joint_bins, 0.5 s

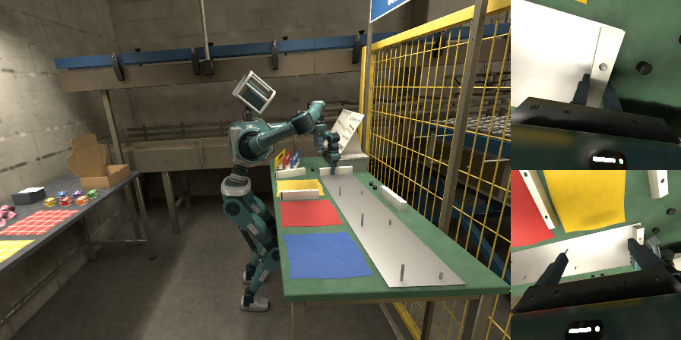R joints 118 36 -93 106 -65 97 -109, 398 -123 231, 0 0 -100, 0 100 0, 110. L joints 93 12 -102 74 96 -81 61, 518 30 28, 0 1 -100, -1 100 1, 24. Torso joints 356. Base. Camera 117 -1523 559, -5 95 -30, 100 3 -7

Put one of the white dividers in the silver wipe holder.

128 128 128 128 128 128 128 255 125 127 127 126 126 130 128 1 128 128 128 128
